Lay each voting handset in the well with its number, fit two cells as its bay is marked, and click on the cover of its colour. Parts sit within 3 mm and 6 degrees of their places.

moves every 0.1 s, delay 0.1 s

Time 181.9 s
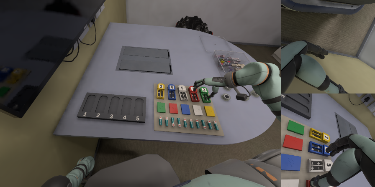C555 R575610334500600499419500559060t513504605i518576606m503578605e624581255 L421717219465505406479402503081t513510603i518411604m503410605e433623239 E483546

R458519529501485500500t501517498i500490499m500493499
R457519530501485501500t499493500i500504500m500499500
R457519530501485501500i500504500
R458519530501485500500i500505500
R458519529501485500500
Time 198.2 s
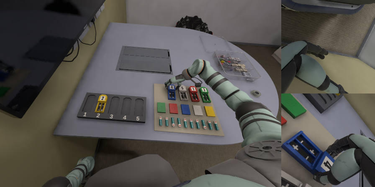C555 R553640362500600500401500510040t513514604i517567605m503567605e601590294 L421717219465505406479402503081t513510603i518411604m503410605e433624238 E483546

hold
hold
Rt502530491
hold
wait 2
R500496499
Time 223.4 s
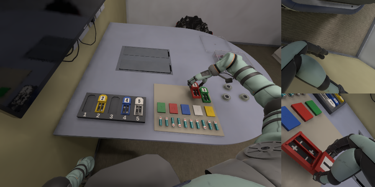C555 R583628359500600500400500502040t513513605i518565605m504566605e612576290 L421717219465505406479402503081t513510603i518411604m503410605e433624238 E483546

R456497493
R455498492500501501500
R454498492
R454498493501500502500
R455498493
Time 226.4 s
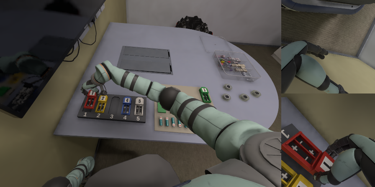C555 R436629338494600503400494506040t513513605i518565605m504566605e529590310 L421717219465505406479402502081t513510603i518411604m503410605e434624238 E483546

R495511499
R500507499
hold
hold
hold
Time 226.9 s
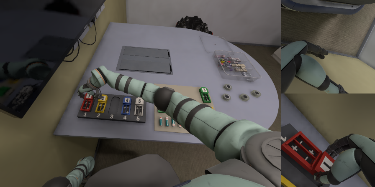C555 R431634338492600503401492506040t513513605i518565605m504566605e525590308 L421717218465505406479402502081t513510603i518411604m503410605e434624238 E483546

hold
R502498500t503530491m499489498
R503498500
hold
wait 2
R502498500502500500500
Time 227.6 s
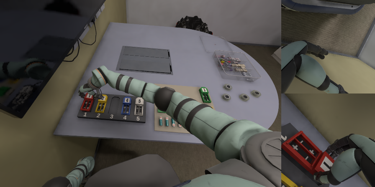C555 R432634338492600503401492506040t513513604i518565605m503566605e525590308 L421717218465505406479402502081t513510603i518411604m503410605e434624238 E483546

R502499501503499500500
R502501501
R502501499501500500500
R502502498
R503502497500500499500
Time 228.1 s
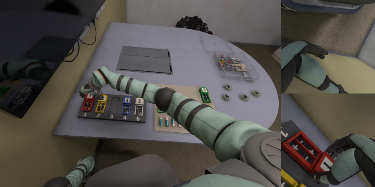C555 R432635338492600506400492505040t513513604i518565605m503566605e526591308 L421717218465505406479402502081t513510603i518411604m503410605e434624238 E483546

R501502498498500497500
R499503500496500494500
R499504500497500495500
R500503500498500497500
hold
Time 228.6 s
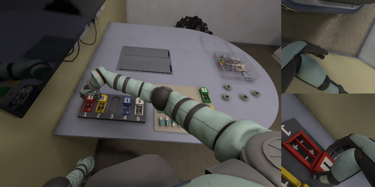C555 R432638338499600502400499506040t513513604i518566605m503566605e522588308 L421717218465505406479402502081t513510603i518411604m503410605e434624238 E483546

hold
R501498499
hold
Rt501523495i500484497m501492498
R501499499t500508499i500495499m500497499
Rt500499500i500501500m500501500
Rt500499500i500501500
Rt500499500i500502500m500502500
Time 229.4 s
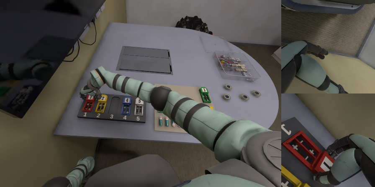C555 R432638338500600501400500506042t513512605i518567605m503567605e521588308 L421717219465505406479402502081t513510603i518411604m503410605e434624238 E483546

Rt500498500i500502500m500502500
Rt500494499i500506500m500506500
Rt500493500i500506500m500506500
Rt500496500i500503500m500503500
Rt500499500
Rt500501500
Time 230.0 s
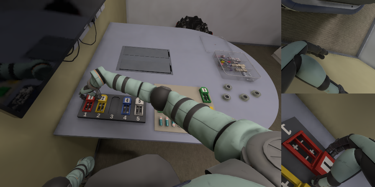C555 R432638338500600501400500506055t513505604i518573605m503573605e521588308 L421717218465505406479402502081t513510603i518411604m503410605e434624238 E483546

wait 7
R501497499
R501491499
R503485500
R511482501
R521482502
R535488503 L501497500500500501500
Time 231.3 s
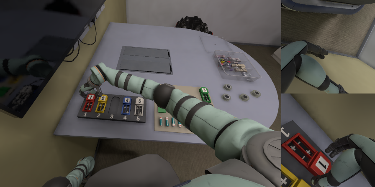C555 R435633339500600502400500506055t513506604i518573605m503573605e524587310 L421717219465505406479402502081t513510603i518411604m503410605e434624238 E483546

R547495505
R554498506
R557499506 L500498499
R557499505
R557499506
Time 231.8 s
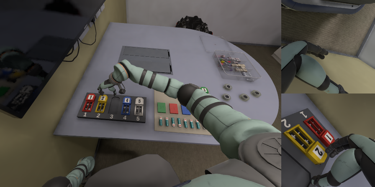C555 R461631342500600502400499506055t513506604i518573605m503573605e549591314 L421717218465505406480402503081t513510603i518411604m503410605e434624238 E483546

R556499506
R556500506499499499500
R557499506
R557499506
R557499506
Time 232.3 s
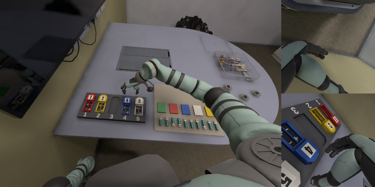C555 R492631345500600501400500505055t513506604i518573605m503573605e576590310 L421717219465505406480402503081t513510603i518411604m503410605e434624238 E483546

R557499507
R556499506
R555499506
R555499506
R556499506
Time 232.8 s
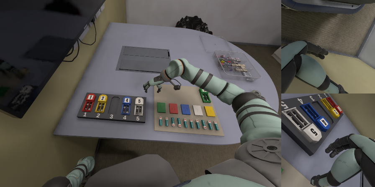C555 R523631349500600501400500505055t513506604i518573605m503573605e597585301 L421717219465505406480402503081t513510603i518411604m503410605e434624238 E483546

R556499506
R555498505
R554498505500499499500
R554499506
R555499506
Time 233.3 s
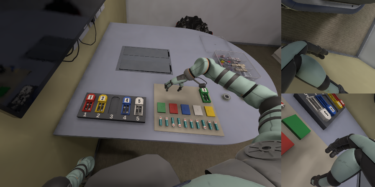C555 R553631353500600501400500504055t513506604i518573605m503573605e610577292 L421717219465505406480402503081t513510603i518411604m503410605e433624238 E483546

R555498505
R555498505
R555499505
R554498506500499500500
R553499506
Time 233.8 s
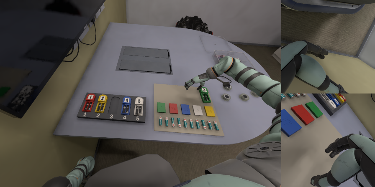C555 R584631356500600501400499504055t513506604i518573605m503573605e616570288 L421717219465505406480402503081t513510603i518411604m503410605e433624238 E483546

R547501505
R539504503
R525508502
R511510501
R503506499
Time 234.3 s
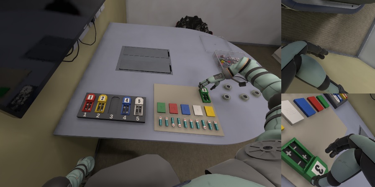C555 R605634359499600501400499503055t513506604i518573605m503573605e612570293 L420717219465505406480402503081t513510603i518411604m503410605e433624238 E483546

hold
hold
R499498499500500499500
hold
R498500499
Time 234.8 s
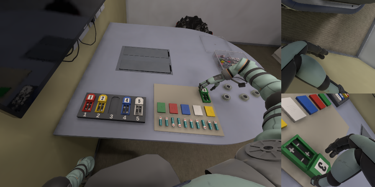C555 R605635359500600501400500503055t513506604i518573605m503573605e611571294 L420717219465505406480402503081t513510603i518411604m503410605e433624238 E483546

R498504498499500500500
R498509498
R498509498
R499506499
R499502499
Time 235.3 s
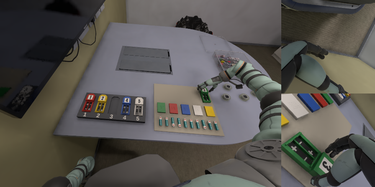C555 R605639358500600500400500503055t513506604i518573605m503573605e610573294 L421717219465505406480402503081t513510603i518411604m503410605e433624238 E483546

hold
R499498498
hold
Rt500503500i500496500m501497500
Rt500509500i500491500m501492500
Rt500504500i500494500m500494500
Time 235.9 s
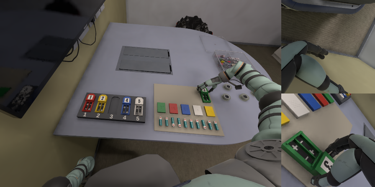C555 R605640358500600500400500503052t513507604i518571605m503571605e609574295 L421717219465505406480402503081t513510603i518411604m503410605e433624238 E483546

Rt500509500i499495500m500498500
Rt501518497i499489499m500496499
Rt502529493i499482497m500492498
Rt502528493i500481496m500490498
Rt502529492i500478495m500488497
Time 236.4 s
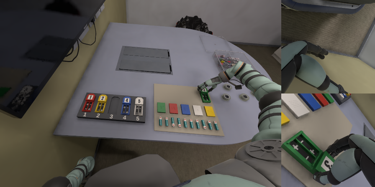C555 R605640358500600500400500503040t513514604i518567605m503567605e609574295 L421717219465505406480402503081t513510603i518411604m503410605e433624238 E483546

hold
Ri499479495
Rt503530491
hold
hold
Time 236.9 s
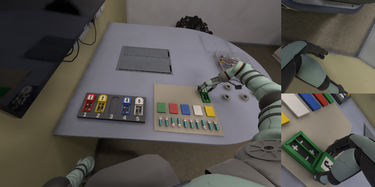C555 R605640358500600500400500503040t513513605i518566605m503566605e609574295 L421717219465505406480402503081t513510603i518411604m503410605e433624238 E483546

hold
R499495499
R499490499
R499484498
R497476498
R493471497
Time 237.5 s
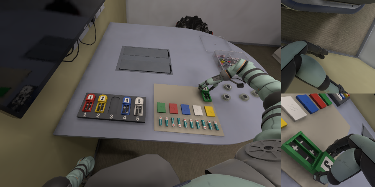C555 R605635358500600500400500503040t513513604i518566605m503566605e611572294 L420717219465505406480402503081t513510603i518411604m503410605e433624238 E483546

R482477495
R470487494
R462494493500500501500
R457497492e503506492
R456498491500501502500
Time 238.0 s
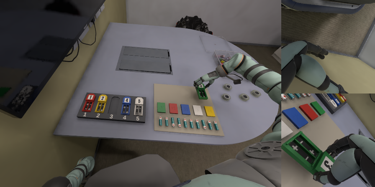C555 R591628356500600500400500503040t513513604i518566605m503566605e616566289 L420717219465505406480402503081t513510603i518411604m503410605e433624238 E483546

R456498491
R456498492
R456498492501500501500
R456498492
R456498492
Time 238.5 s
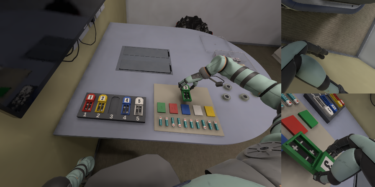C555 R566628352499600501400499504040t513513604i518566605m503566605e616570287 L421717219465505406480402503081t513510603i518411604m503410605e433624238 E483546

R456498492500500502500
R456498492
R456498492
R456498492501501501500
R457498492e484516510
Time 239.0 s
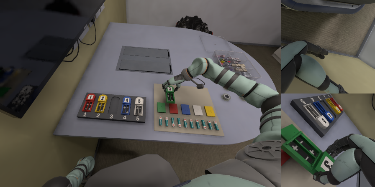C555 R542628349498600500400498504040t513513604i518566605m503566605e611575292 L421717219465505406480402503081t513510603i518411604m503410605e433624238 E483546

R457498492
R456498492500500502500
R456498491
R456498491501500501500
R457498492
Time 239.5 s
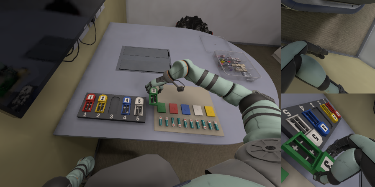C555 R519628345496600501400496505040t513513604i518566605m503566605e601583299 L421717219465505406480402503081t513510603i518411604m503410605e434624238 E483546

R457498492
R457498492500501501500
R457498492
R457498492501500501500
R456498491501500502500
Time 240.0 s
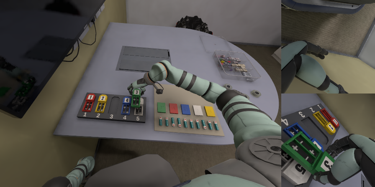C555 R495628341495600502400495506040t513513604i518566605m503566605e586589307 L421717219465505406480402503081t513510603i518411604m503410605e434624238 E483546

R457498491
R457498492
R458500492501501501500
R465505493
R475511495
